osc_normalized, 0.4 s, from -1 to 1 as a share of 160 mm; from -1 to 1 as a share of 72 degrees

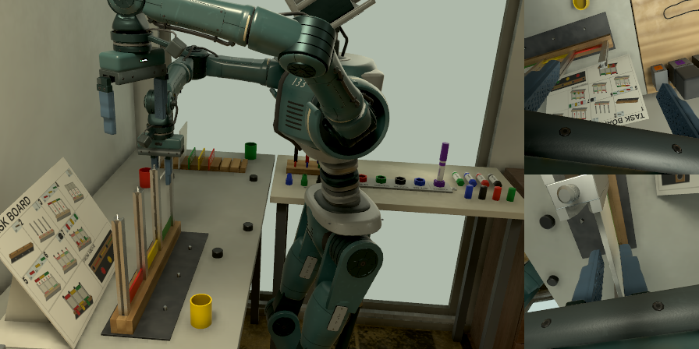R 452 -42 210, 0 0 -100, 96 -27 0, 20. L 496 354 489, 0 0 -100, 70 71 0, 110. Base. Camera 463 1306 763, -19 -91 -37, -98 19 3

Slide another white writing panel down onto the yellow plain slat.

[0.001, 0.002, 0.168, 0.000, 0.000, 0.000, 0.63, 0.000, 0.000, 0.000, 0.000, 0.000, 0.000, -1.00, 0.000, 0.000, 0.000]
